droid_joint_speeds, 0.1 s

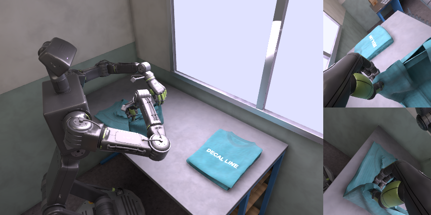R joints 67 23 -73 115 88 -70 -24, 309 54 207, 0 2 -100, -33 94 2, 3, tips 16 40 122, 21 58 124, 4 58 124, -13 56 122, -28 58 109. L joints 66 47 -65 99 91 -61 -25, 493 121 208, 3 -7 -100, -34 94 -8, 2, tips 16 -40 123, 21 -57 125, 3 -57 126, -12 -52 122, -28 -53 109. Torso joints 461. Base. Camera 110 -1003 1061, 27 75 -60, 92 -39 -7

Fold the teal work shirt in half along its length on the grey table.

[0.19, -0.30, -0.01, -0.08, 0.02, -0.11, 0.30, 1.00, 0.000, 0.000, 0.000, 0.000, 0.000, 0.000, 0.000, 0.000, 0.000, 0.000, 0.000, 0.000, 0.000, 0.000, 0.000, -0.01, 0.29, 0.15, 0.18, 0.18, -0.03, -0.02, 1.00, 0.000, 0.000, 0.000, 0.000, 0.000, 0.000, 0.000, 0.000, 0.000, 0.000, 0.000, 0.000, 0.000, 0.000, 0.000, 0.000, 0.000, 0.000, 0.00]
